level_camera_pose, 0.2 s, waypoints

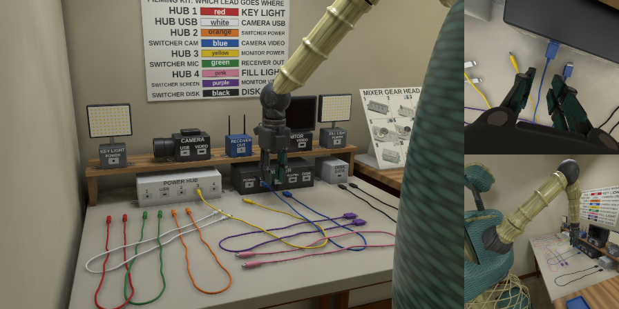R 119 348 1040, 0 100 1, 95 0 31, 33. Base. Camera 431, 0 26 97, 100 1 0
R530587510500600501595500531033 B500500500

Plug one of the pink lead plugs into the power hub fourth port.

R530584496500600500589500545039
